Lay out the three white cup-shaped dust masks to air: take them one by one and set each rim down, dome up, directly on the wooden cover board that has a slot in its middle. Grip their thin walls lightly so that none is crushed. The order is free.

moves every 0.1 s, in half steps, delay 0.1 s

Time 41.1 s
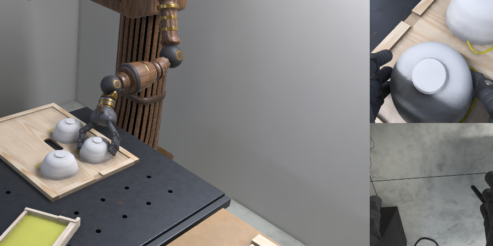C528 R297670707500600500576500435126t500425645i523574647m500574647r477574647e350639768 L456723605495569428402509516099t500560645i523444646m500443647r477442646e509672716

Lt500504500i500495500m500495500r500496500
Lt500508500i500490500m500492500r500492500
Lt500508500i500491500m500492500r500492500
hold
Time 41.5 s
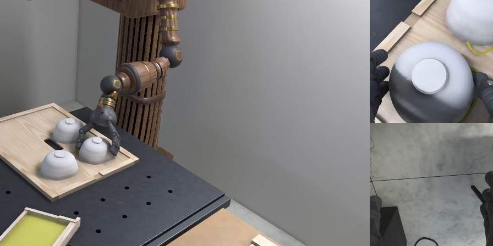C528 R297670706500600500576500435126t500425645i523574647m500574647r477574647e349639768 L456723605495569428402509516112t500566645i523436646m500436647r477436646e509672715

R501498504 L499500502t500502500r500498500
hold
L495500503
hold
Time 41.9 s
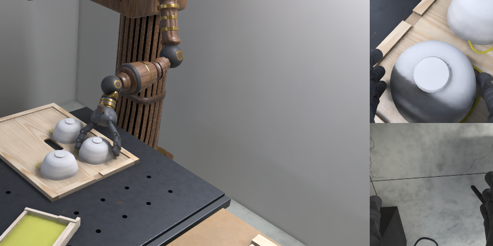C528 R297670707500600500576500435126t500425645i523574647m500574647r477574647e350640768 L456723605495569428402509516119t500569645i523432646m500432647r477432646e509673716

hold
hold
L501478504t500501500i500499500m500499500r500499500
L503456509t500503500i500497500m500497500r500497500
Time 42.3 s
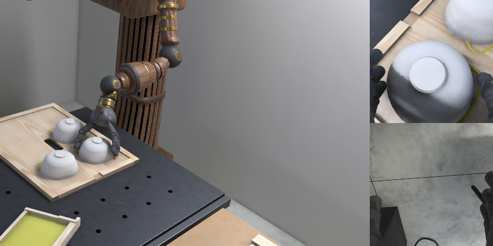C528 R296670707500600500576500435126t500425645i523574647m500574647r477574647e349640768 L455723605495570428402509516119t500569645i523432646m500432647r477432646e509673716

L505438516
L503424524t500503500i500497500m500497500r500498500
L503416532t500503500m500498500r500498500
R500500500 L503418539t500503500i500498500m500498500r500498500
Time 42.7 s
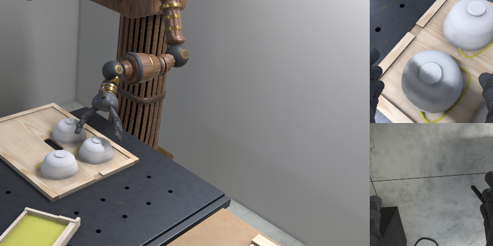C528 R297670707500600500576500435126t500425645i523574647m500574647r477574647e350640768 L456708610494569428402509516126t500573644i523428646m500428647r477429646e515671716

L503428539
L503440537i500498501m500499500r500499501
L503452530m500499500
L504464522
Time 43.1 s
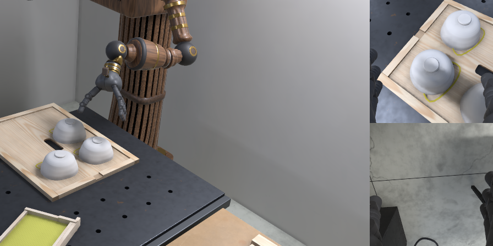C528 R297670706500600500576500435126t500425645i523574647m500574647r477574647e349639768 L457693618495569428402509516126t500575644i523425646m500427646r477426646e523667715

L500480513i500501500
hold
hold
hold
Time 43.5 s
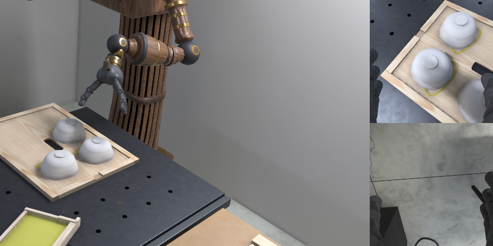C528 R297670707500600500576500435126t500425645i523574647m500574647r477574647e350640769 L456689621494569428402509516126t500575644i523426647m500426646r477426647e526666715

R500500494 L501502496
hold
hold
hold
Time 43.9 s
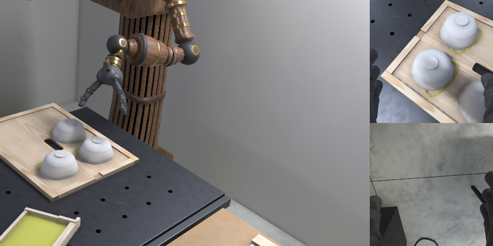C528 R297670706500600500576500435126t500425645i523574647m500574647r477574647e350639768 L457690620495569428402509516126t500575644i523426647m500426646r477426647e526666714

hold
R499500504
hold
L499498502
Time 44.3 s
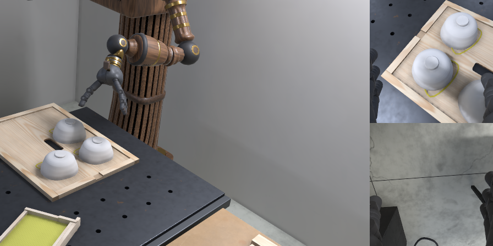C528 R297670706500600500576500435126t500425645i523574647m500574647r477574647e350639768 L457690620495569428402509516126t500575644i523426647m500426646r477426647e526666714

hold
R499498502
L498500499
hold
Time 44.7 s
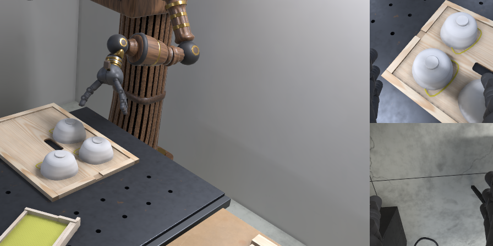C528 R297670707500600500576500435126t500425645i523574647m500574647r477574647e350640768 L457690620494569428402509516126t500575644i523426647m500426646r477426647e525666715

hold
hold
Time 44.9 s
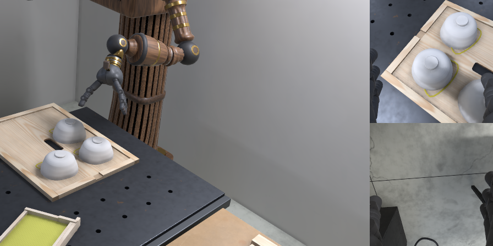C528 R296670707500600500576500435126t500425645i523574647m500574647r477574647e349639768 L456690620495569428402509516126t500575644i523426647m500426646r477426647e525666715

hold
hold
hold
L502500501
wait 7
R501498502
L501498502
R501500498 L500500500
L501500498
R501500498
done
